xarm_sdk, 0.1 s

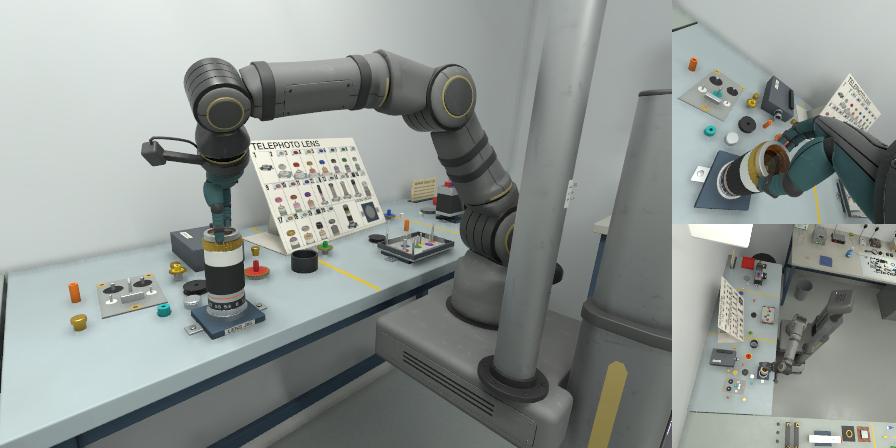R 293 412 152, 0 0 -100, 90 -43 0, 47, tips 15 9 105, 21 68 105, 6 68 105. Base. Camera -224 624 314, 73 -63 -27, -65 -76 2
arm.set_servo_cartesian([293.1, 412.2, 152.4, 179.9, 0.1, 64.3])
arm.set_gripper_position(492)
arm.move_thumb(15.1, 8.9, 104.7)
arm.move_index(20.5, 68.1, 105.1)
arm.move_middle(5.6, 68.2, 104.9)
base.move(0.0, 0.0, 0.0)

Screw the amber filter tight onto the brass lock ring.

arm.set_servo_cartesian([291.8, 412.1, 152.8, 179.9, 0.1, 68.8])
arm.set_gripper_position(513)
arm.move_thumb(15.1, 6.9, 104.7)
arm.move_index(20.5, 68.4, 105.1)
arm.move_middle(5.6, 68.6, 104.8)
